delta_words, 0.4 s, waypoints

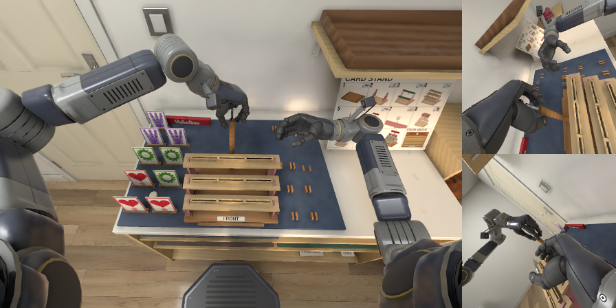R 154 409 346, -78 0 -63, -63 1 78, 36, tips 15 21 125, 21 73 126, 4 72 126, -13 73 121, -27 74 109. L 3 404 398, 0 100 0, -88 0 -47, 26, tips 15 -26 124, 24 -67 125, 6 -68 125, -10 -40 66, -21 -39 60. Base. Head 0 54. Camera 683, 0 82 58, 100 0 0

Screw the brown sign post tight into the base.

R right 0t500500500r500500500l500500500 L right 0 ccw 42 close 6t500496500i500504500m500505500r500500500l500500500 B500500500
